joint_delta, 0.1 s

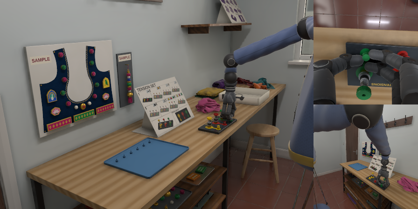R joints 100 68 -124 93 -66 2 22, 682 -638 25, 0 0 -100, -3 100 0, 5, tips 0 -16 159, 15 15 160, -15 8 159. Torso joints 735. Camera 3 915 581, 61 -75 -26, -78 -62 -4

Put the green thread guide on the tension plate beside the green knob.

R509500491502503501501497t500501499i500497499m500500500 T495
